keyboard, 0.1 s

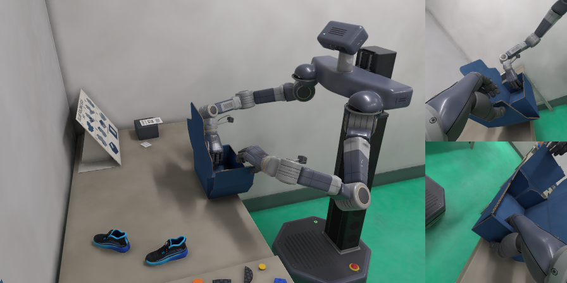R -1 814 1371, -8 99 9, 30 11 -95, 3, tips 16 38 124, 22 56 125, 4 56 124, -12 55 121, -27 56 109. L 120 654 1081, -31 78 54, 40 62 -68, 31, tips 15 -21 126, 21 -68 125, 4 -68 125, -12 -68 122, -28 -70 109. Base. Camera 816, -1 46 89, 100 2 0

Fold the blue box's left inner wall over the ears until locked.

R> x3 L> a4 r5 w13 i1 e2 x6 thumb 0 -1 0
